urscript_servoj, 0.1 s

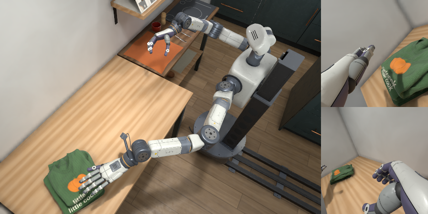R joints 102 -18 -58 58 -91 52 -122, 445 371 1112, -43 70 -57, 79 60 13, 62, tips 15 8 124, 21 86 125, 4 85 125, -13 86 122, -28 88 109. L joints 73 109 -63 53 64 -42 26, 220 988 938, 14 43 -89, -28 -85 -45, 29, tips 55 -104 74, 27 -143 97, 4 -153 102, -18 -145 97, -40 -123 85. Torso joints 464. Base. Camera -101 1078 1917, 32 -46 -83, -76 -65 7
servoj([1.7806, -0.3187, -1.0151, 1.0203, -1.5910, 0.9092, -2.1320]) # right
rq_move(89) # right
set_thumb([0.015, 0.008, 0.124]) # right
set_index([0.021, 0.086, 0.125]) # right
set_middle([0.004, 0.085, 0.125]) # right
set_ring([-0.013, 0.086, 0.122]) # right
set_little([-0.028, 0.088, 0.109]) # right
servoj([1.2749, 1.8943, -1.0993, 0.9202, 1.1206, -0.7263, 0.4466]) # left
rq_move(178) # left
set_thumb([0.055, -0.104, 0.074]) # left
set_index([0.027, -0.143, 0.097]) # left
set_middle([0.004, -0.153, 0.102]) # left
set_ring([-0.018, -0.145, 0.097]) # left
set_little([-0.040, -0.123, 0.085]) # left
set_torso([0.464])
set_base([0.000, 0.000, 0.0000])

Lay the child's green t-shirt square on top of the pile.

rq_move(88) # right
set_little([-0.027, 0.088, 0.109]) # right
servoj([1.2752, 1.8942, -1.0998, 0.9196, 1.1211, -0.7256, 0.4456]) # left
rq_move(170) # left
set_thumb([0.066, -0.094, 0.080]) # left
set_index([0.026, -0.139, 0.102]) # left
set_middle([0.004, -0.150, 0.105]) # left
set_ring([-0.018, -0.144, 0.099]) # left
set_base([0.000, 0.000, -0.0002])
